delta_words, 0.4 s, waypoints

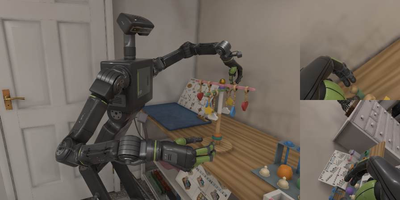R 164 283 538, 84 0 55, 54 8 -83, 30, tips 15 24 125, 24 69 126, 6 69 125, -10 40 66, -22 39 59. L 506 211 1182, -1 100 5, -91 1 -40, 24, tips 16 -27 125, 24 -66 125, 7 -67 125, -10 -41 61, -22 -40 55. Base. Camera 1383, 0 27 96, 100 0 0

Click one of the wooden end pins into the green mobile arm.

R right 0 tipaway 0 open 1t500500500i500501500m500499500r500500499l500500500 L right 1 away 2 open 1t500501500i500500500m499501500r500500504l500501504 B500500500
